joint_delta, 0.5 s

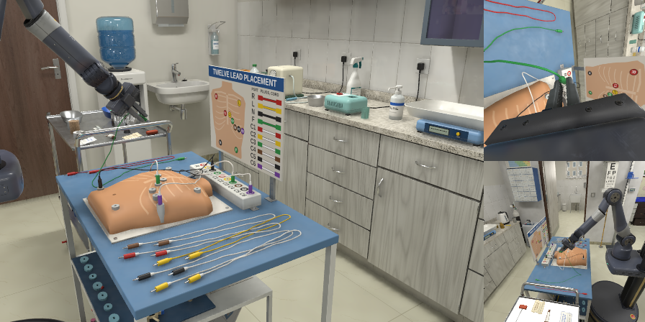R joints -9 33 104 -64 0 -28, 584 87 245, 67 12 -73, 72 15 68, 11. Torso joints 577. Base. Camera 103 -1300 563, 51 79 -32, 84 -55 -1

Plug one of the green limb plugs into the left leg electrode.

R573446584595446570489 B500500500
